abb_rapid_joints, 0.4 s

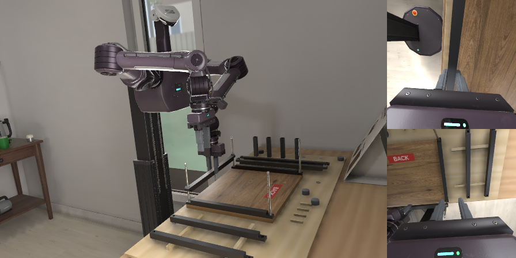R joints 129 67 -131 107 -82 12 -54, 440 -369 273, 0 0 -100, 0 -100 0, 34. L joints 90 -15 -119 88 -61 1 103, 328 -118 87, 0 1 -100, 100 0 0, 20. Torso joints 860. Base. Camera 986 -1300 564, -52 83 -21, 85 51 -9
T_ROB_R: MoveAbsJ [128.8,67.0,-130.5,107.3,-81.8,12.0,-53.9], vmax, fine, tool0;
T_ROB_R: g_MoveTo 33.7;
T_ROB_L: MoveAbsJ [89.8,-14.7,-119.0,87.6,-61.2,0.9,102.8], vmax, fine, tool0;
T_ROB_L: g_MoveTo 19.7;
Set_torso [859.8];
Set_base [0.0,0.0,0.0];

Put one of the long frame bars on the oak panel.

T_ROB_R: MoveAbsJ [128.9,67.1,-130.5,107.4,-81.9,12.1,-53.9], vmax, fine, tool0;
T_ROB_L: MoveAbsJ [80.6,-13.8,-118.1,81.9,-63.4,-5.7,96.8], vmax, fine, tool0;
T_ROB_L: g_MoveTo 0.2;
Set_base [-0.1,0.1,0.0];
